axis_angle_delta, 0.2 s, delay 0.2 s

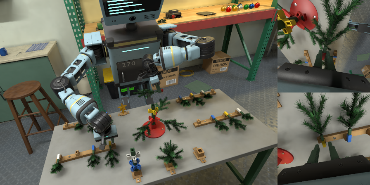R 508 -269 80, -26 0 -97, 0 -100 0, 30. L 314 93 207, 6 28 -96, -97 24 1, 11. Base. Camera 1113 -186 769, -82 15 -56, 24 97 -9

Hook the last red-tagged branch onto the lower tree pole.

right position: 0.0 0.0 0.0
left position: 4.2 -9.2 -3.3; rotation: -0.18 0.05 -0.98 24.3; gripper: 0.0
